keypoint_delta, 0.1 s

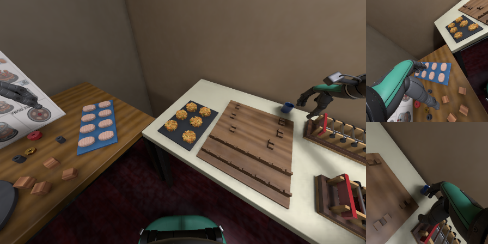R 493 325 366, 1 100 1, 19 -1 98, 56, tips 15 11 125, 24 82 125, 7 82 125, -10 40 66, -21 39 59. L -403 203 190, 0 100 0, -41 0 -91, 96, tips 15 12 123, 21 -106 124, 4 -106 125, -13 -107 122, -28 -104 102. Base. Camera 423, 0 74 67, 100 0 0

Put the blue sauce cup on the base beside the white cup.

R504502513485501500515501500t500500500i500500500m500500500r500500500l500500500 L500500500 B500500500
